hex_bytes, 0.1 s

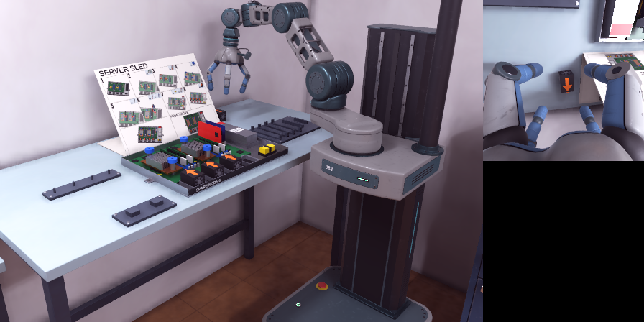R -58 450 1789, -9 99 -10, -100 -10 0, 100, tips 0 -60 157, 59 0 157, 0 60 157, -60 0 157. Base. Camera 584, 0 39 92, 100 0 0

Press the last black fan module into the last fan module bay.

7C482E8D380A8047C55FB800800800800800800800800800800800800800800800
